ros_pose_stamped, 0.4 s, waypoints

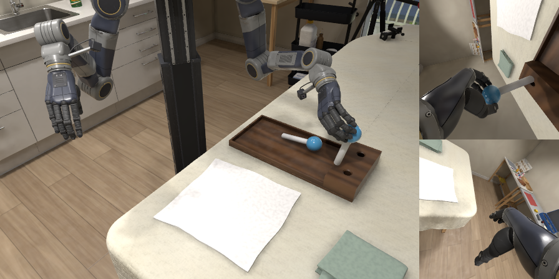R 343 -355 241, 0 0 -100, 100 0 0, 96, tips 15 -12 123, 21 106 124, 4 106 125, -13 107 122, -28 104 102. L 548 348 191, 70 49 -52, -58 82 0, 44, tips 15 -18 124, 21 -78 125, 4 -78 126, -12 -72 122, -28 -73 109. Base. Camera 1160 -173 717, -78 17 -60, 25 97 -5
right_pose: {position: {x: 0.3427, y: -0.3551, z: 0.2408}, orientation: {x: -0.707, y: -0.707, z: 0.000, w: 0.001}}
right_gripper: {position: 0.0960}
right_thumb: {thumb_x: 0.0149, thumb_y: -0.0120, thumb_z: 0.1231}
right_index: {index_x: 0.0211, index_y: 0.1056, index_z: 0.1242}
right_middle: {middle_x: 0.0039, middle_y: 0.1063, middle_z: 0.1253}
right_ring: {ring_x: -0.0125, ring_y: 0.1067, ring_z: 0.1216}
right_little: {little_x: -0.0282, little_y: 0.1043, little_z: 0.1022}
left_pose: {position: {x: 0.5480, y: 0.3482, z: 0.1909}, orientation: {x: -0.262, y: 0.830, z: 0.150, w: 0.468}}
left_gripper: {position: 0.0444}
left_thumb: {thumb_x: 0.0147, thumb_y: -0.0185, thumb_z: 0.1240}
left_index: {index_x: 0.0211, index_y: -0.0779, index_z: 0.1252}
left_middle: {middle_x: 0.0041, middle_y: -0.0777, middle_z: 0.1256}
left_ring: {ring_x: -0.0124, ring_y: -0.0718, ring_z: 0.1216}
left_little: {little_x: -0.0277, little_y: -0.0734, little_z: 0.1091}
base: {forward: 0.0000, left: 0.0000, turn_left: 0.000}

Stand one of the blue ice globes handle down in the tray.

right_pose: {position: {x: 0.3425, y: -0.3558, z: 0.2402}, orientation: {x: -0.707, y: -0.707, z: 0.000, w: 0.001}}
left_pose: {position: {x: 0.5624, y: 0.3564, z: 0.1912}, orientation: {x: -0.252, y: 0.796, z: 0.167, w: 0.524}}
left_gripper: {position: 0.0296}
left_thumb: {thumb_x: 0.0156, thumb_y: -0.0385, thumb_z: 0.1200}
left_index: {index_x: 0.0203, index_y: -0.0655, index_z: 0.1233}
left_middle: {middle_x: 0.0040, middle_y: -0.0694, middle_z: 0.1233}
left_ring: {ring_x: -0.0124, ring_y: -0.0717, ring_z: 0.1217}
left_little: {little_x: -0.0276, little_y: -0.0733, little_z: 0.1091}
base: {forward: 0.0003, left: -0.0004, turn_left: 0.000}
